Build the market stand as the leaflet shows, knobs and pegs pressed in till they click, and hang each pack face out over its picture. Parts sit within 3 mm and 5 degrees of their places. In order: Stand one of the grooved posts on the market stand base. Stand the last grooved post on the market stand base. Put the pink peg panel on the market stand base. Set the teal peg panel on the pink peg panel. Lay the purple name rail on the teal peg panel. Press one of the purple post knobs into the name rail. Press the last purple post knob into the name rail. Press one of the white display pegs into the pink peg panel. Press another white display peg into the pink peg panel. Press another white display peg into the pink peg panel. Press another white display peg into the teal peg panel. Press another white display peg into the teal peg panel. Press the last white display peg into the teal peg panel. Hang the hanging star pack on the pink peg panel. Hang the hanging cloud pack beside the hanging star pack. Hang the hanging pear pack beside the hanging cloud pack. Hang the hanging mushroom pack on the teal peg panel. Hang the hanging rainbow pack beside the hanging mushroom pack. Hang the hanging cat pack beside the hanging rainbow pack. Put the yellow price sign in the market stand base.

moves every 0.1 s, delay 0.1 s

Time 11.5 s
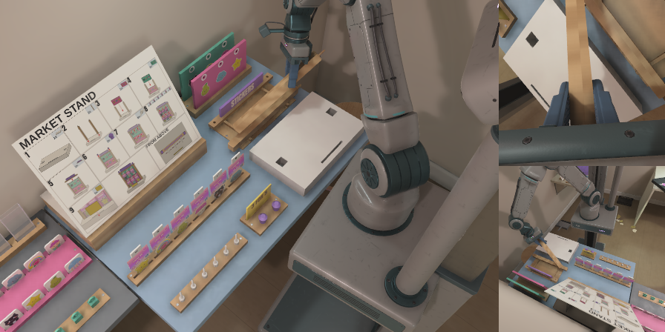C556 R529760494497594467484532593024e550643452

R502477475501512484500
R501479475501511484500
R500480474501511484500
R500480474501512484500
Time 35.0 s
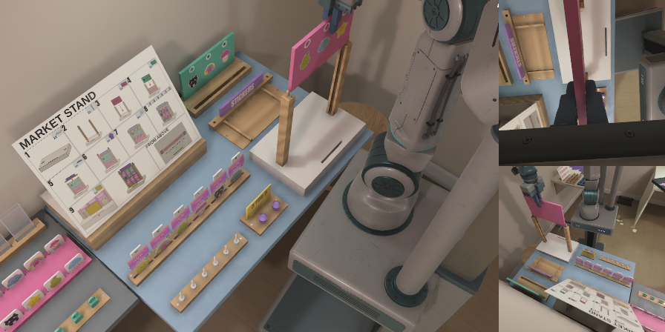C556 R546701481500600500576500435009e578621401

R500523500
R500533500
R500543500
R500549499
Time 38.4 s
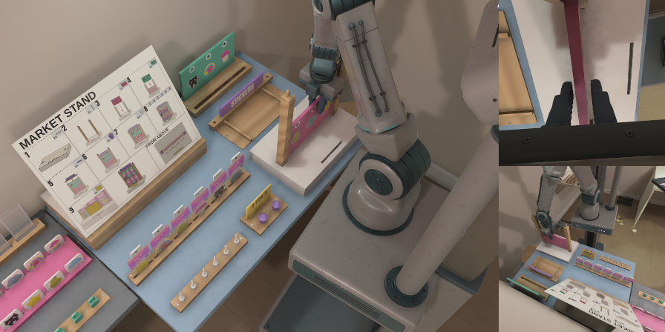C556 R547771481500600500576500435049e539637435

hold
R500499500
R500491500
R500481500
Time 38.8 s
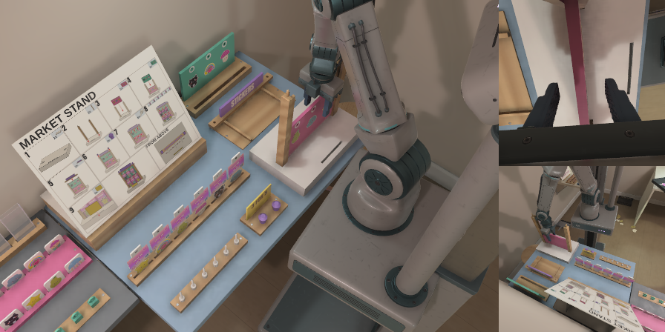C556 R547770481500600500576500435052e540636434

R497468502
R493461504
R480470514501500501500
R466487525501500502500
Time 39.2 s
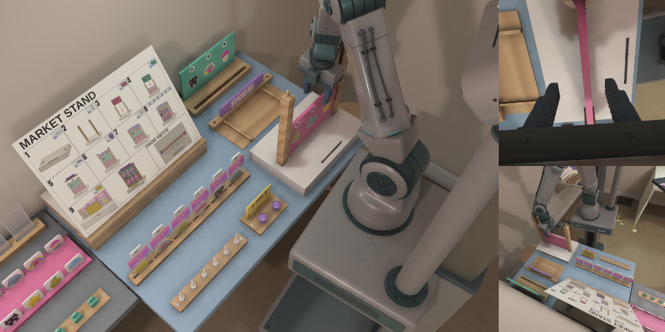C556 R544756483500600501576501435052e542631425

R456500532501500502500
R453503533502500502500
R454502532
R454502532502500502500
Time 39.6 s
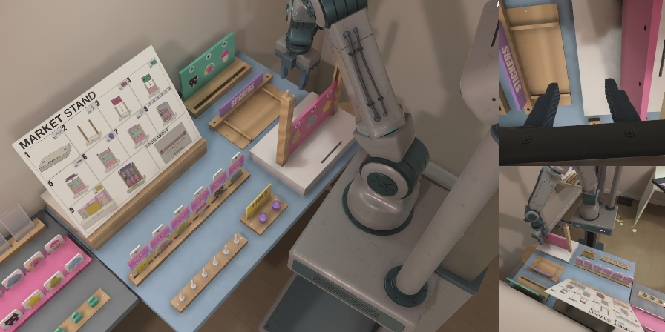C556 R526756496497600503576504435052e533637430

R454503533502500502500
R455503532502500503500
R455502532502500503500
R455502532502500503500
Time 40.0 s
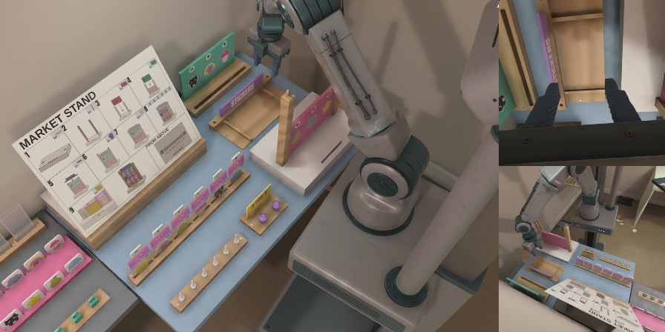C556 R507757509494600505576508435052e524646436

R454502532503500502500
R455502532503500502500
R455502532502500502500
R455503532502500503500
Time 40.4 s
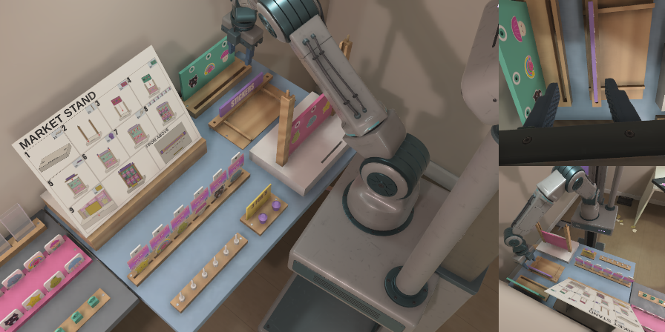C556 R489758522492599508575511435052e516658443

R457506531
R461510528502500502500
R472515520502500502500
R484518512
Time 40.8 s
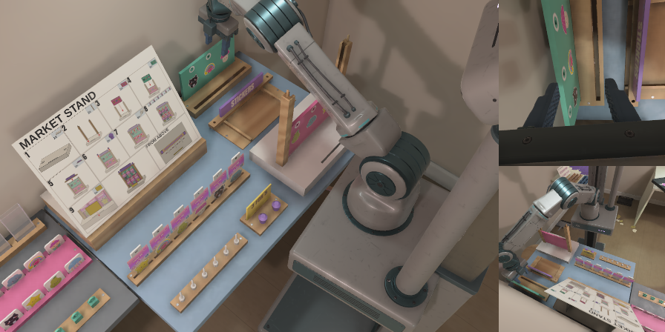C556 R473762533489599510575514436052e511672451

R494512504
R499505502
hold
R501500500
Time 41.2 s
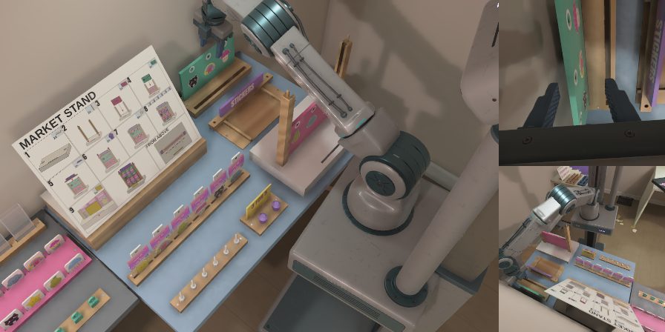C556 R472766534488599510575516436052e510675452

hold
R500503500
R499508501e496507500
R499515501
R498521501
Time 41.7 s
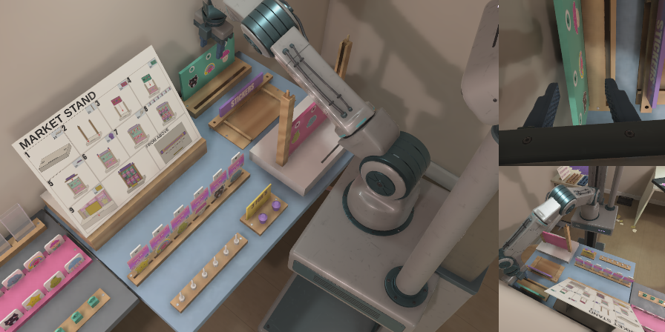C556 R471768534488599510575516436052e509677453

R498521502
R498519502
R498513501
R499506500
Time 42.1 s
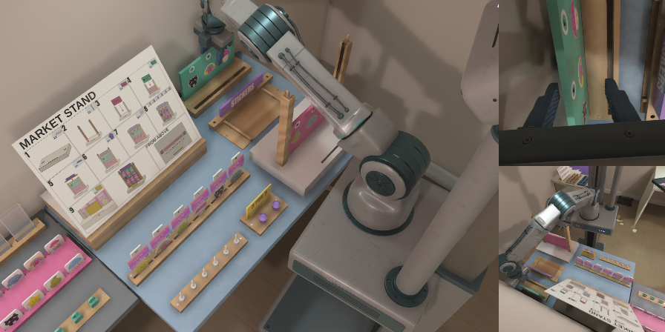C556 R471776535488599510575516436052e508682454

hold
hold
R501500500500500500460
R501500500500500500460
R500500500500500500460
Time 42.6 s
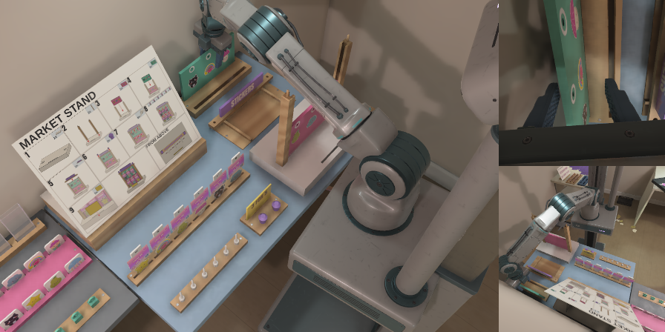C556 R471777535488599510575516436038e508682455

R500500500500500500478
hold
hold
hold
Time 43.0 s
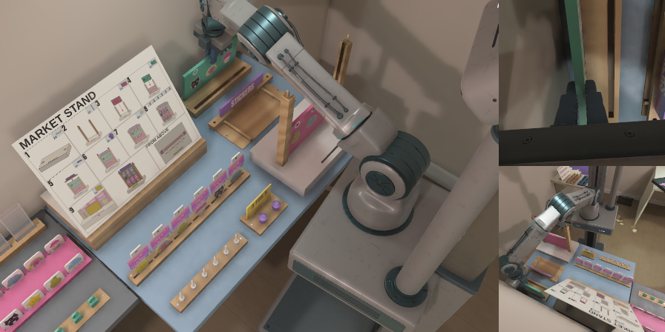C556 R471777535489599510575515436009e508682455

hold
R500495500
R502484499
R506469496501499500500
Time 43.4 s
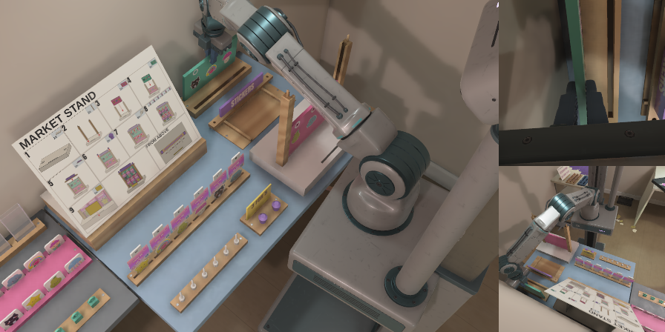C556 R471775535489599510575515436009e509681454

R512457490500497500500
R519452483500494499500
R527453477499492499500
R532456473499490498500
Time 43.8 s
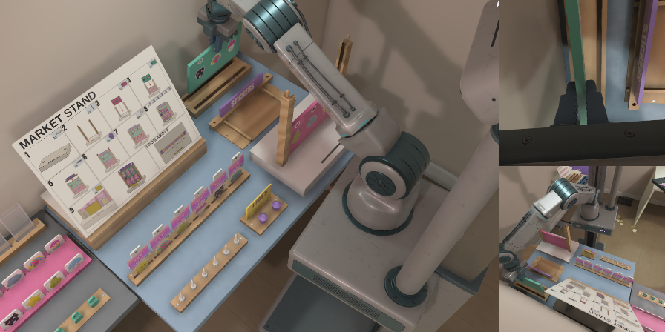C556 R478757529489599509580515441009e513664447

R534458472498489498500
R535459472499488497500
R535459472499489497500
R535458472499490498500
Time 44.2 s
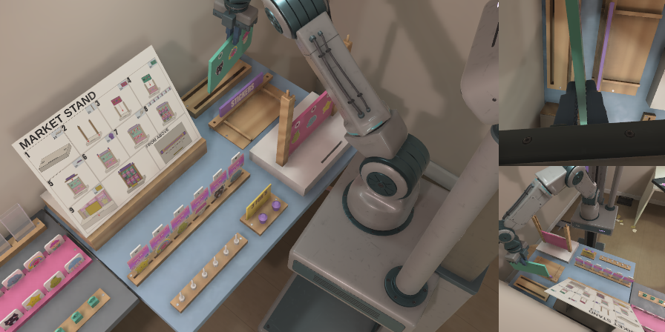C556 R492741518491599507588511454009e523647437

R534458472498491498500
R535459472498493498500
R535459472498495497500
R535459472e530475470
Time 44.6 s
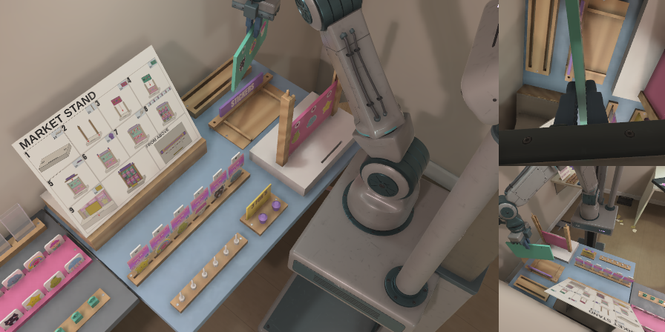C556 R505724506493600504593508463009e536634426

R535458473499501498500
R535459473499505498500
R535459472498509497500
R536459472498512497500
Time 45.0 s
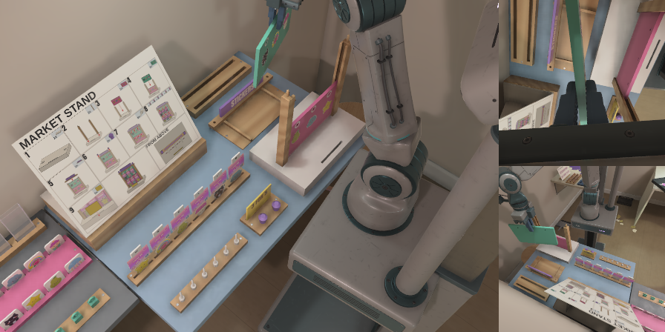C556 R519708495496600503591505458009e551625413

R536459472498516498500
R537462472499517498500
R538469470499515498500
R536480472499511498500
